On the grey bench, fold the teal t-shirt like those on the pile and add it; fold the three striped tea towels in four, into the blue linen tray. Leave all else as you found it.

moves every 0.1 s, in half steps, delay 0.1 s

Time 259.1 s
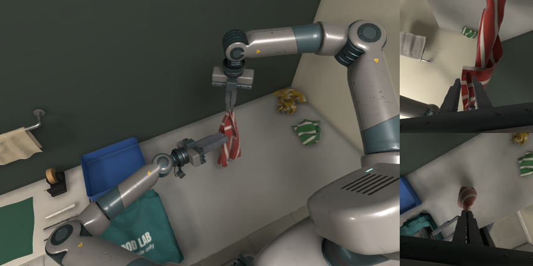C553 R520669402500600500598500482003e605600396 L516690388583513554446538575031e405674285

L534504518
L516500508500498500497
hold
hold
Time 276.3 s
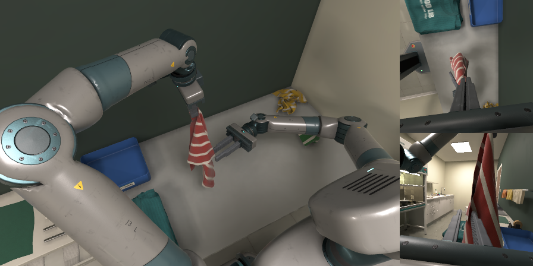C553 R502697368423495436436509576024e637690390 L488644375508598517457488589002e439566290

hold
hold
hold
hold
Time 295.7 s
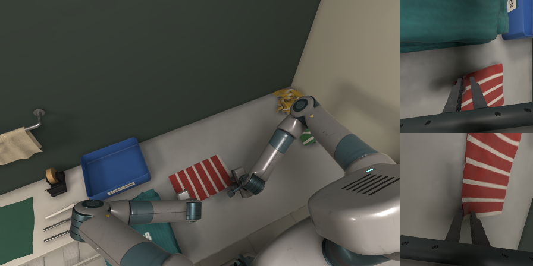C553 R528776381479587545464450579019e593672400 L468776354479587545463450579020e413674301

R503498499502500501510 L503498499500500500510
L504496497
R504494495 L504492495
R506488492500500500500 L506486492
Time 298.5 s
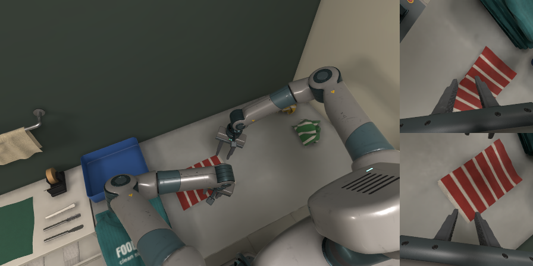C553 R516758407479598495405481526044e602644405 L502758357484597516405480526046e432677322

R486504525497460492500 L549504536506462492500
R487506523497460492500 L548506540506462492500
R487508523499458493500 L548508544504460491500
R489510524499460493500 L549512547503460493500
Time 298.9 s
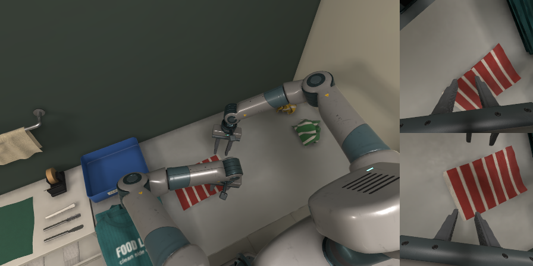C553 R514759411485598489401485505044e597648405 L509758363484598515401484504046e439682326

R490512522499460493500 L550512550503460493500
R491514520497460492500 L550514554505462494500
R492516518497460492500 L549516556505462494500
R491518514497460492500 L548518558505462494500
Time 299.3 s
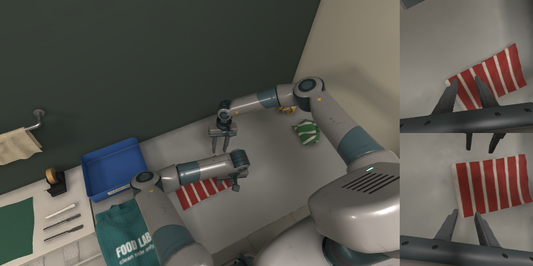C553 R512761415492598484402489483044e591653403 L517761372485598513402488482046e448686330

R492518512497460492500 L548518558505462494500
R494516508498466495500 L543516551505468494500
R495512506500472496500 L533512542504474495500
L519508525504484497500
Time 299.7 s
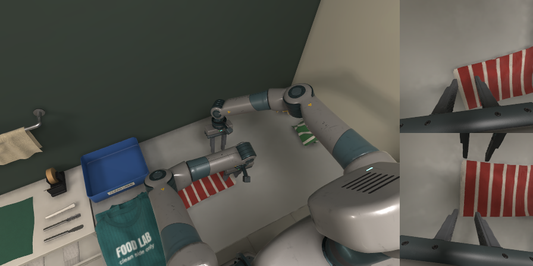C553 R511764418499598481408492463044e583658401 L525764381486598512408491463046e458690333

R498502499501492498500 L510502511
hold
hold
hold
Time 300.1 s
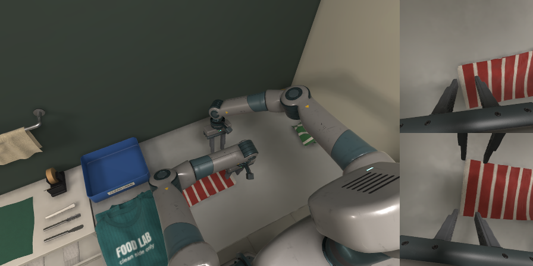C553 R511765418501598482410493458044e580659400 L527765384486598512410493458046e462692334

hold
hold
L497498496
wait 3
L499498497
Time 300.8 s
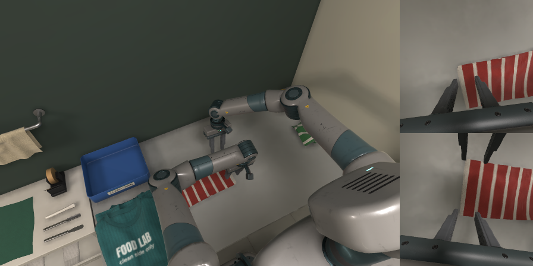C553 R511765418501598482410493458044e580659400 L526765383486598513410493458046e462692334

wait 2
R502506496 L500506496
R502516496 L500516496
R501530494 L501530494
R501538494 L501540494501500498500
R499544493 L502546492e502518490
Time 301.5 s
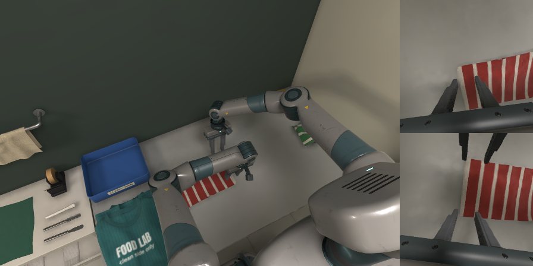C553 R511767418501598482410493458044e580661400 L526767383486598513410493458046e462693334

R500546491 L500548491
R501540494500500500500 L499542493
R503532495 L499532493
R502520496 L500518496
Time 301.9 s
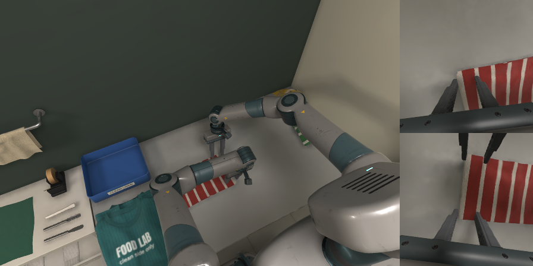C553 R511774417501598481410493458044e578666398 L526775382487598513410493458046e462696332

hold
hold
hold
hold
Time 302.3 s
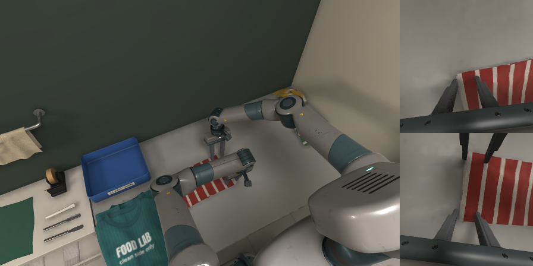C553 R511777417501598481410493458044e577668397 L526777382487598513410493458046e463697331

hold
hold
R500496496
hold
hold
R500498496
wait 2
R500502496 L501502498
R500508496 L498508499
R501514494 L498514499
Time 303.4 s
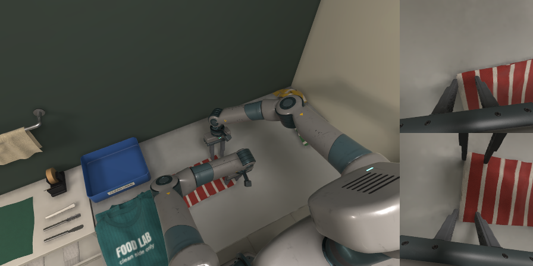C553 R511777416501598481410493458044e577668397 L526777382487598513410493458046e463697331

R501516494 L497516501
R500514496 L498514499
R500510496 L500510500
R500508496 L498506499500500500497
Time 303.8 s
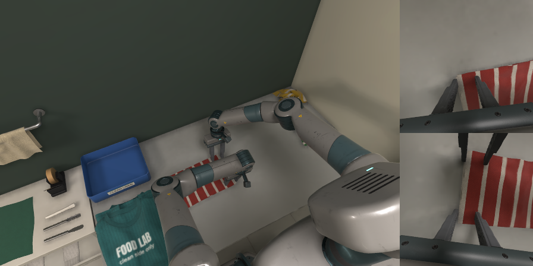C553 R511780416501598481410493458044e577670396 L526780382487598513410494458046e463698331

L498506499
hold
L496504498
R502504496
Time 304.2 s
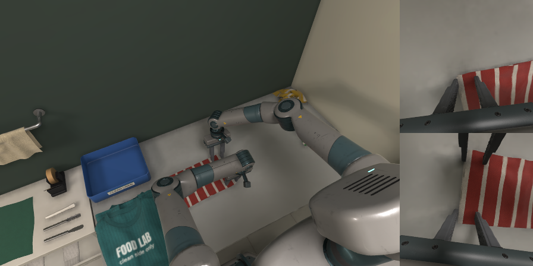C553 R511780416502598482409494458044e576671396 L526780382487598513410494458043e463698331

hold
R500504496499500502494 L496504498501500503494
R498502495 L495502497
R494502493499500502491 L494502495499500502494
R493502492499500502492 L492504494
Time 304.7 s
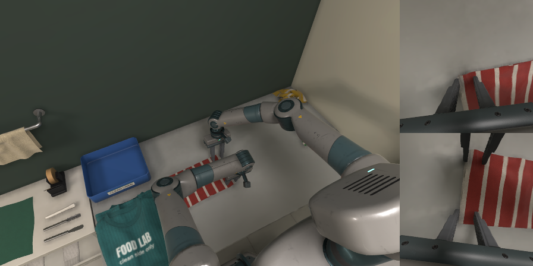C553 R511780416502598482409494458038e576671396 L526780383487598513409494458037e463698331

R491502491497498501490 L490502493500500500496
R489502490499498502496 L488502492
R489502490499500502497 L487502494500500500493
R489502490499500502500 L489502495
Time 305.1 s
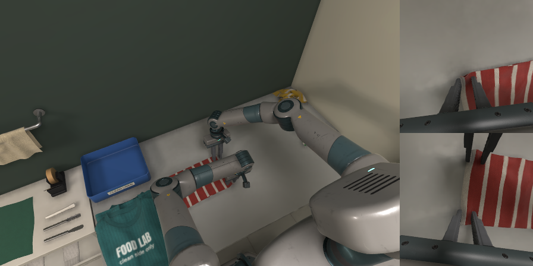C553 R510780416502598482410494458027e575671396 L525780382488598513409494458028e462698330

R491502491499500502493 L489504495499500502496
R489502490
R494502493499500502496 L490502493499500502494
R494502493 L490502493
